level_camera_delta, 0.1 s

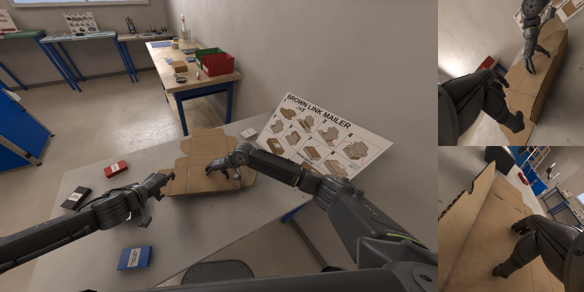R -7 597 363, -2 100 2, -97 -3 24, 81, tips 13 -8 103, 18 90 104, 3 90 105, -10 89 102, -23 88 86. L -190 509 260, 14 94 32, -45 35 -82, 37, tips 13 -5 96, 13 -72 96, 5 -37 62, -8 -34 56, -18 -33 50. Base. Camera 610, 0 73 68, 100 0 0

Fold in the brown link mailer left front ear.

R501509500498501497500t500502500i500500500m498501501r500500500l500500500 L500508486504490498479t500489497i501510497m500500498r500500499l500500500 B500500500
